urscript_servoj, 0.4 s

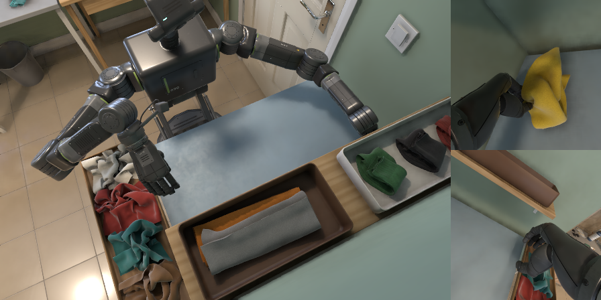R joints 108 50 -55 117 -106 99 -115, 480 -183 298, 18 15 -97, 98 -3 17, 45, tips 15 17 124, 21 77 125, 4 77 125, -12 77 121, -27 80 110. L joints 79 50 -54 64 41 -79 52, 648 508 39, 0 0 -100, -71 -71 0, 0, tips 15 -37 125, 21 -52 126, 4 -51 126, -13 -47 122, -28 -49 109. Torso joints 193. Base. Camera 772 -138 1043, -36 16 -92, 46 89 -3
servoj([1.8903, 0.8734, -0.9633, 2.0421, -1.8503, 1.7227, -2.0139]) # right
rq_move(135) # right
set_thumb([0.015, 0.017, 0.124]) # right
set_index([0.021, 0.077, 0.125]) # right
set_middle([0.004, 0.077, 0.125]) # right
set_ring([-0.012, 0.077, 0.121]) # right
set_little([-0.027, 0.080, 0.110]) # right
servoj([1.3718, 0.8800, -0.9466, 1.1174, 0.7080, -1.3774, 0.9115]) # left
rq_move(255) # left
set_thumb([0.015, -0.037, 0.125]) # left
set_index([0.021, -0.052, 0.126]) # left
set_middle([0.004, -0.051, 0.126]) # left
set_ring([-0.013, -0.047, 0.122]) # left
set_little([-0.028, -0.049, 0.109]) # left
set_torso([0.193])
set_base([0.000, 0.000, 0.0000])

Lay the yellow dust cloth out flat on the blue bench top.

rq_move(133) # right
set_middle([0.004, 0.078, 0.125]) # right
set_little([-0.027, 0.080, 0.109]) # right
servoj([1.3672, 0.9014, -0.9420, 1.1619, 0.7103, -1.3921, 0.9167]) # left
set_thumb([0.019, -0.069, 0.110]) # left
set_index([0.019, -0.032, 0.117]) # left
set_middle([0.005, -0.041, 0.121]) # left
set_little([-0.027, -0.049, 0.109]) # left
